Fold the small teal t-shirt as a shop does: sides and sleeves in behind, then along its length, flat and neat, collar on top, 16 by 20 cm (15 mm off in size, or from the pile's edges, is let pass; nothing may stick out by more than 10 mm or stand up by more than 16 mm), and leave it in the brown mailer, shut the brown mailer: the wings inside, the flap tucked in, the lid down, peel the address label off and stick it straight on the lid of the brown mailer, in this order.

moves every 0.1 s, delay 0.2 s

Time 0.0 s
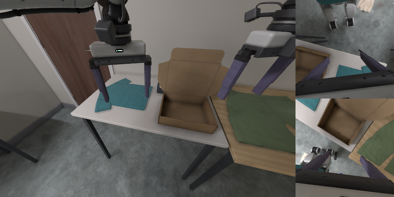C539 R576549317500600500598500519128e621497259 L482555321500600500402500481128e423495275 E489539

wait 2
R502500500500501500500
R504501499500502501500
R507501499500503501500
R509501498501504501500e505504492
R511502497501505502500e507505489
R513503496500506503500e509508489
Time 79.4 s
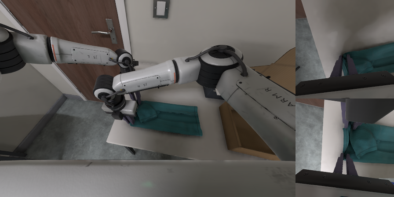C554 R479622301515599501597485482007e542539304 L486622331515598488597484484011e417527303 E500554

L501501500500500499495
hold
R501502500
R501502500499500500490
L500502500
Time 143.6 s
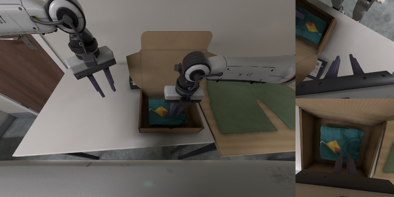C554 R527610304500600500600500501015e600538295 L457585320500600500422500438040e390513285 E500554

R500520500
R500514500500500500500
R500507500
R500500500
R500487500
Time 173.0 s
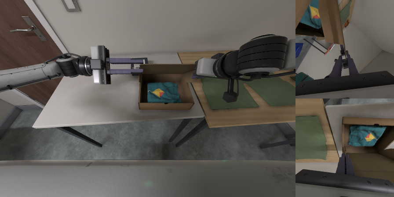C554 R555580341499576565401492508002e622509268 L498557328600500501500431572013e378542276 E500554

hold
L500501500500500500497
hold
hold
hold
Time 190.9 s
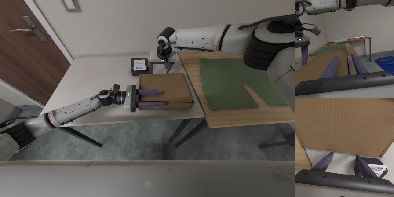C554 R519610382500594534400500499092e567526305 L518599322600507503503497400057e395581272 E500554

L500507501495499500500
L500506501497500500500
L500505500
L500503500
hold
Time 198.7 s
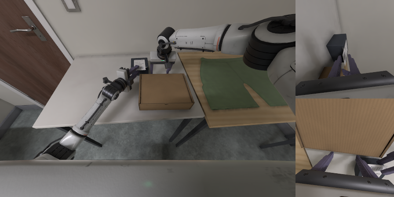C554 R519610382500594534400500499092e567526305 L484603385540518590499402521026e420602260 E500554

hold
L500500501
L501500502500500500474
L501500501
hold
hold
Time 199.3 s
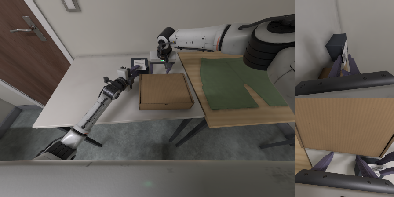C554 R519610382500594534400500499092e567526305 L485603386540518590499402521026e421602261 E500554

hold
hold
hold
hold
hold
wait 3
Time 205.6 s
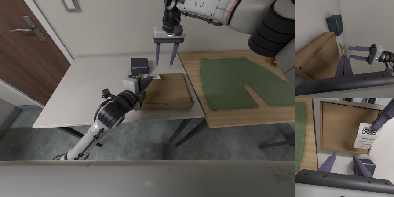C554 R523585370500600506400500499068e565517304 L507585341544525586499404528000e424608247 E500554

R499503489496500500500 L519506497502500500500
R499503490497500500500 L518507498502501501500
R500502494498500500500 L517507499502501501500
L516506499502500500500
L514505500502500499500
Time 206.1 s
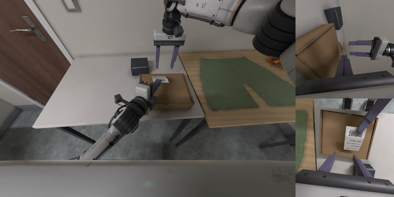C554 R522586365500600500400500499068e566517304 L516588340544522587500403524000e432610244 E500554

L512505501
L507503501501501500500
hold
hold
hold
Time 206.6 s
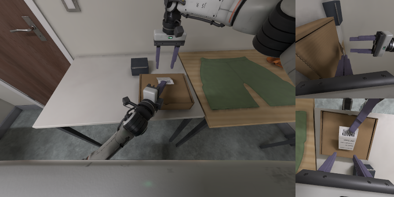C554 R522586365500600500400500499068e566518304 L521590340545520587499403522000e435610243 E500554

R499502497500500500495 L500503500
R499504495 L500507500
R500506494 L500509500500501500500
R500507494500500500495 L500509500
R500508493 L500508499
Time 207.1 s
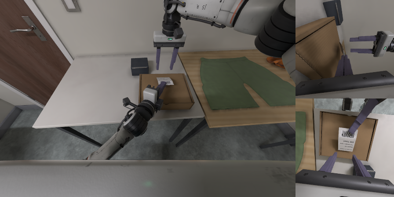C554 R522588364500600500400500499063e568518304 L521592340545520587499403522000e435611242 E500554

R500509494500500500495 L500507497
R500511495 L500506497
R499511495500500500495 L500507497
R499511495 L500507497
R500511496499500500495 L501507497
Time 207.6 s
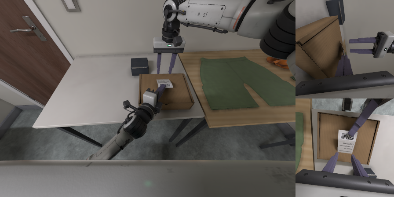C554 R522593360500600501400500499048e571519304 L521596339546520587499403522000e434611239 E500554

R500511497 L500506497
R500510497500500500495 L500506497
R500508497 L500505498
R500507498500500500496 L500504499e496499502
L500503500e496499504
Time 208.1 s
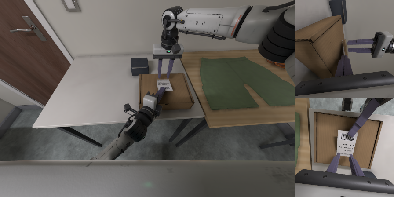C554 R522599359500600500400500499034e572521304 L521600337546520587499403522000e433611236 E500554

hold
R500500500
hold
hold
R500504501
R500509501
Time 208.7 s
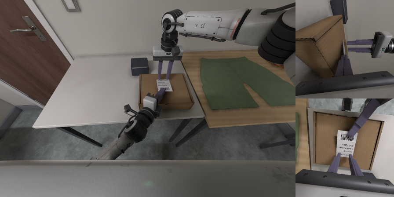C554 R522600358500600500400500499034e572522304 L521600337546520587499403522000e432611237 E500554

R500510501
R500508501
R500506500
R500505500
R500504500
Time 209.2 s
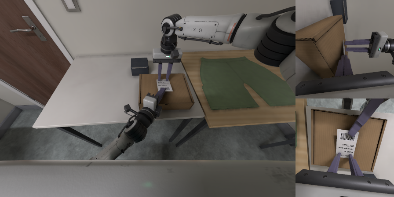C554 R522604359501600500400501499034e572524305 L521600337546520587499403522000e432611237 E500554

R500503500
hold
R500502500
hold
hold
R500502500500500500500 L500499500500500500514
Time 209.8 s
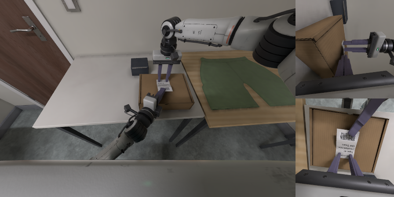C554 R522605359500600500400500499034e572524305 L521600338546520587499403522000e432611237 E500554

hold
L500498500
L500498499
L500498500
hold
hold
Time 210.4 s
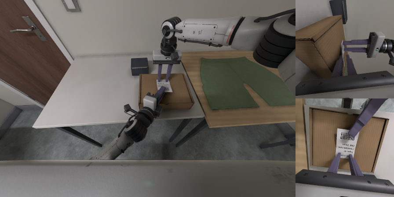C554 R522605359500600500400500499034e572524305 L521599337546520587499403522014e432611238 E500554

L499500500
L498499497
L496499493
L495499491
L494499489e489499497
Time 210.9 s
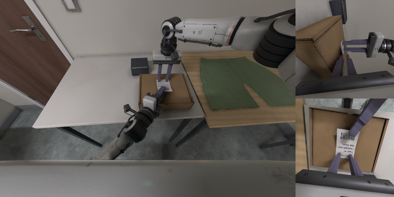C554 R522605359500600500400500499034e572524305 L520599336546519587499403522014e431611237 E500554

L494498488e484498502
L493498487e482497504
L493496487e482496505
L493495487e484495506
L496497492e490497504
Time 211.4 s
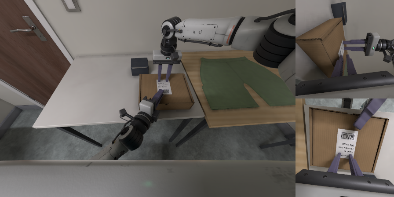C554 R522605359500600500400500499034e572524305 L516597329546520587499403522014e423610237 E500554

hold
L500500501
hold
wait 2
R500498500 L494497499500503500500
R500495499 L488494499499505499500
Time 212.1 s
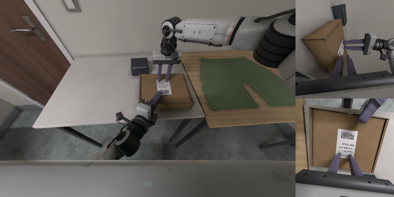C554 R522605359500600500400500499034e572524305 L515596327546520587499403522014e421609238 E500554

R499493495 L484492499499506498500
R500495489 L483493499499506498500
R500499487 L481492500499506498500
R500503488 L479492501499507498500
R500506492e505497498 L477493503499507498500
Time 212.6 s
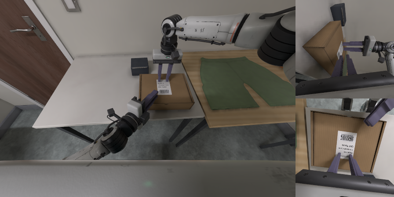C554 R522603355500600500400500499034e575522304 L507593326555520581499403524014e405602241 E500554

R501507498 L476493503499506498500
R501505500 L475493503499506498500
L475494504499506498506
R500498500 L474494506499506499500
R500494499 L474494506500506499519
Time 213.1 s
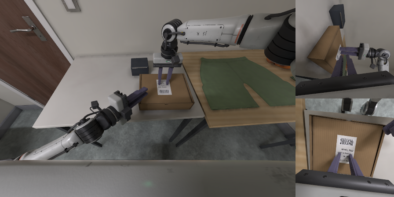C554 R522605353500600500400500499034e576522303 L495589328564519574499403526014e384586243 E500554

R499493494 L474495506500506498500
R500495488 L474496506499507498536
R500499487 L474496507499507498500
R500503488 L475496507499506498517
R500506492 L476497507499506499500
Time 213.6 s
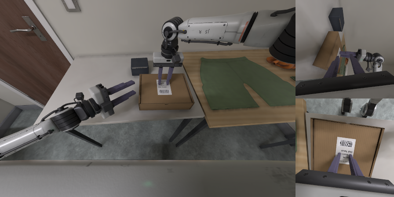C554 R522603350500600500400500499034e579520303 L481586331574518565499404527050e370566242 E500554

R500507497 L476497507499506499516
R500506500 L476497508499506498500
R500502500 L477497507499506498512
R500497500 L479498506499506498500
R500494499 L481499506499507498504
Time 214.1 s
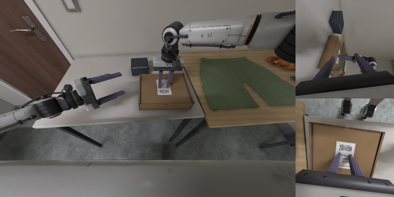C554 R522605347500600500400500499034e580521302 L466584335582516555499404529096e365550243 E500554

R500493495 L484500506499507498500
R500495490 L486500505499506499500
R500499487 L492500502
R500503487 L497500500500501500500
R500506492
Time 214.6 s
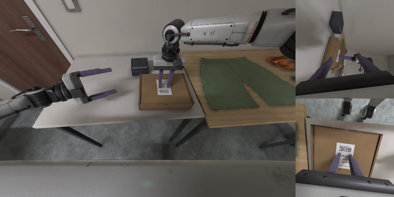C554 R522603344500600500400500499034e582518301 L458584338587515546500405531100e365548245 E500554

R500507497
R500506499
R500502500
R500497500
R500493499
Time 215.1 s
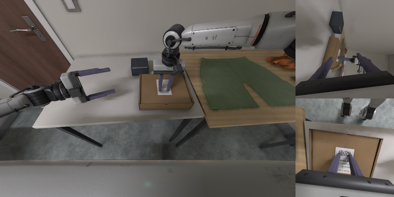C554 R522605341500600500400500499034e583519301 L458584338588515546500405531100e365548245 E500554

R500492494
R500495489
R500499488
R500503488
R500507492
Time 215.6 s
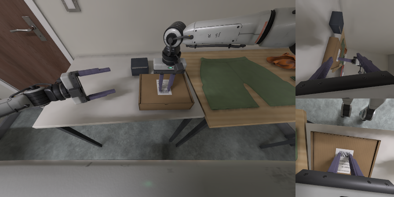C554 R522603337500600500400500499034e585517300 L458584338588515546500405531100e365548245 E500554

R500508497
R500506500
hold
hold
R500502501
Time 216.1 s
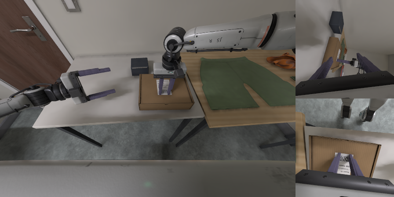C554 R522605335500600500400500499034e585518300 L458584338588515546500405531100e365548245 E500554

R500503501
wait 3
R501498500
R501494501
R500492506
R499494511
R500499513
R500504512
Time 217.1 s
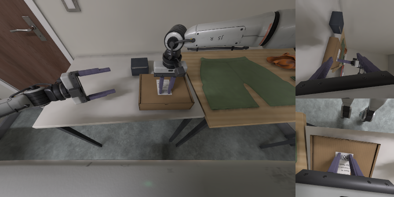C554 R522603337500600500400500499034e585518300 L458584338588515546500405531100e365548245 E500554

R500507507
R500508503
R500506501
R500502500
R500498500
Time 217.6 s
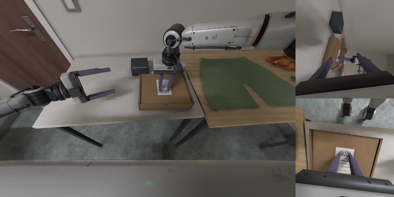C554 R522605341500600500400500499034e583520301 L458584338588515546500405531100e365548245 E500554

R500494501
R500493506
R500495511
R500499513
R500503512
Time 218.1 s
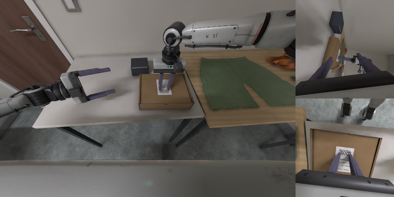C554 R522603343500600500400500499034e582519302 L458584338588515546500405531100e365548245 E500554

R500507508
R500508503e497501501
R500505500
R500503500
hold
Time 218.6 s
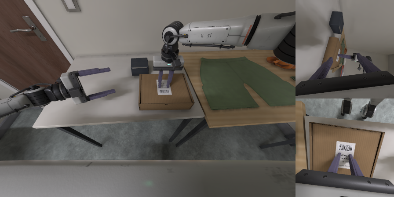C554 R522605347500600500400500499034e580520302 L458584338588515546500405531100e365548245 E500554

hold
R500497500
R500490500500500500500
R501482500501500500500
R503479499502500500505
R507477499503500500500
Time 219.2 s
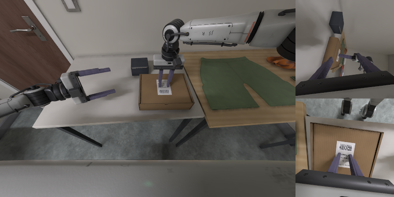C554 R522601347500600501400500499034e580518302 L458584338588515546500405531100e365548245 E500554

R512475500503500500517
R516475500502500500500
R520476499502500500532
R525478498502500500500
R529480499502500500540
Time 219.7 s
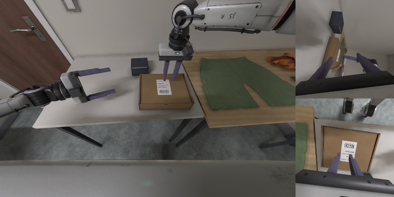C554 R531587347500600506400500499034e588512297 L458584338588515546500405531100e365548245 E500554

R531484499502500500540
R533486498502500500540
R534489498502500500520
R534491499503500500507e523496482
R533493498
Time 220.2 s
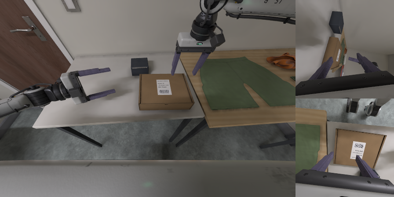C554 R546579346499599510400499499094e602509289 L458584338588515546500405531100e365548245 E500554

R532494498502500499500
R531497499502500499500
R529498499503500500500
R525499499
R521499498502500500500
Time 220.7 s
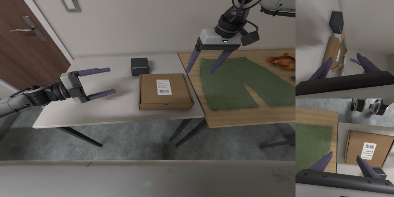C554 R563576345500599515400500499100e614510279 L458584338588515546500405531100e365548245 E500554

R513500499
R504500500
hold
hold
hold
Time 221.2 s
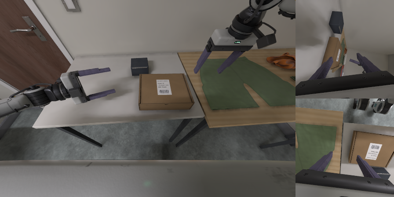C554 R569576345500599517400500499100e618511275 L458584338588515546500405531100e365548245 E500554

hold
R500500500
hold
hold
hold
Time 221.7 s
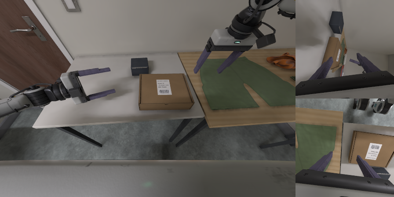C554 R569576345500599517400500499100e617511275 L458584338588515546500405531100e365548245 E500554

hold
hold
hold
hold
hold
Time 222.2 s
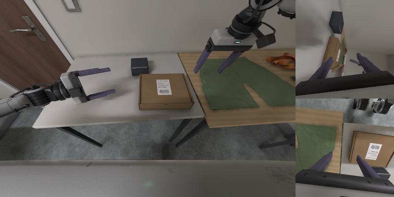C554 R569576345500599517400500499100e618511276 L458584338588515546500405531100e365548245 E500554

done
